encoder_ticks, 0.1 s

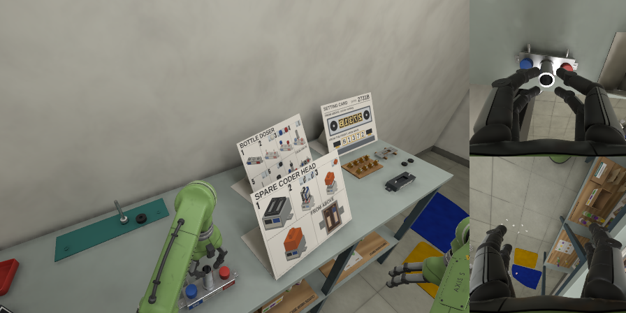R joints 40 -16 87 42 121 147 26, 402 -467 969, 0 0 -100, 57 82 0, 126, tips 18 -74 147, 18 74 147, -18 74 147, -18 -74 147. L joints -14 -31 94 55 75 -165 -142, 436 107 996, 0 0 -100, 63 -78 0, 24, tips 19 20 146, 18 -20 147, -18 -21 147, -18 20 147. Torso joints 738. Base. Head 4 36. Camera 120 5 1601, 81 6 -59, 7 -100 0
2504,1860,3037,2521,3425,3717,2341,126,18,-74,147,18,74,147,-18,74,147,-18,-74,147,1888,1696,3116,2678,2906,170,436,24,19,20,146,18,-20,147,-18,-21,147,-18,20,147,738,0,0,2048,2093,2458

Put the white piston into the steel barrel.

2503,1860,3037,2521,3424,3717,2341,126,18,-74,147,18,74,147,-18,74,147,-18,-74,147,1925,1717,3116,2652,2911,180,441,24,19,20,146,18,-20,147,-18,-21,147,-18,20,147,738,0,0,2048,2093,2458
